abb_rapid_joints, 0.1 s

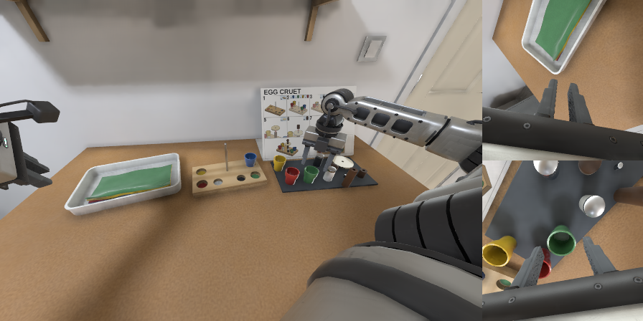R joints 116 100 -114 106 -93 93 -106, 314 -505 88, 0 0 -100, -92 -38 0, 61. L joints 119 37 -107 104 -95 73 -21, 521 135 221, 50 0 -87, -87 0 -50, 18. Torso joints 348. Base. Head -35 38. Camera 111 -50 434, 64 -46 -61, -58 -81 0
T_ROB_R: MoveAbsJ [116.4,99.7,-113.6,105.6,-93.5,93.3,-105.8], vmax, fine, tool0;
T_ROB_R: g_MoveTo 61.2;
T_ROB_L: MoveAbsJ [118.8,36.5,-107.0,104.3,-95.4,73.1,-21.2], vmax, fine, tool0;
T_ROB_L: g_MoveTo 18.1;
Set_torso [347.9];
Set_base [0.0,0.0,0.0];
Set_head [-35.4,37.7];

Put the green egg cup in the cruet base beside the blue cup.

T_ROB_R: MoveAbsJ [114.6,99.5,-115.2,105.4,-94.1,90.0,-105.7], vmax, fine, tool0;
Set_base [0.1,0.0,0.0];
